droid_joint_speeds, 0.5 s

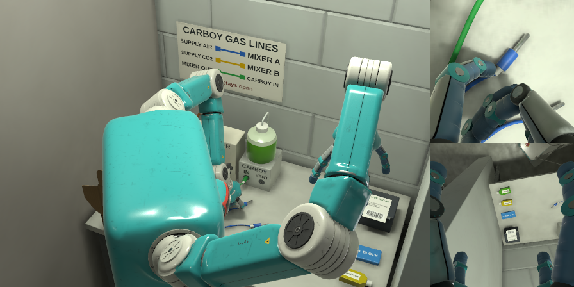R joints 127 63 -75 86 131 -116 -28, 363 -211 708, 0 0 -100, 0 100 0, 126, tips 0 -73 123, 72 0 123, 0 72 123, -72 0 123. L joints 47 65 -117 117 1 -62 -40, 273 404 39, 40 22 -89, 78 42 46, 0, tips 0 -23 79, 18 0 123, 0 7 96, -18 0 123. Torso joints 628. Base. Camera -12 -948 1426, 12 77 -63, 99 -16 -2

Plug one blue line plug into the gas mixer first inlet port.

[0.00, 0.00, 0.00, 0.00, 0.00, 0.00, 0.00, 0.00, 0.000, 0.000, 0.000, 0.000, 0.000, 0.000, 0.000, 0.000, 0.000, 0.000, 0.000, 0.000, -0.01, -0.04, 0.01, -0.16, -0.01, 0.13, 0.00, 1.00, 0.000, 0.000, 0.000, 0.000, 0.000, 0.000, 0.000, 0.000, 0.000, 0.000, 0.000, 0.000, 0.000, 0.000, 0.000, 0.000]
